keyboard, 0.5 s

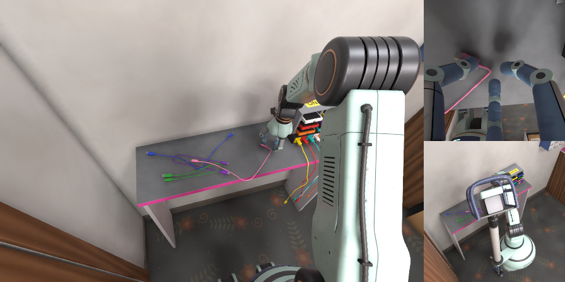R 266 643 519, 0 100 -1, 92 0 -39, 29, tips 0 -32 147, 15 9 147, -15 9 146. Base. Head -15 50. Camera 1524, 0 77 64, 100 0 0

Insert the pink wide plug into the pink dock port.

> a1 s4
